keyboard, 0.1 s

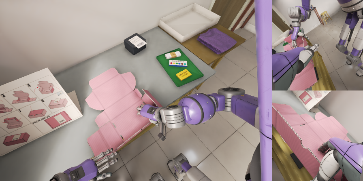R 27 635 188, 4 100 2, -82 2 57, 96, tips 16 -9 123, 21 106 124, 4 110 125, -12 106 121. L -198 592 -47, 2 100 -2, -82 0 -57, 30, tips 56 -104 74, 27 -143 96, 4 -154 101, -17 -145 97. Base. Camera 1453, -5 87 49, 100 6 0

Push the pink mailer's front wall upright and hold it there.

R> x1 middle -1 -2 0 L> d2 f16 s3 x1
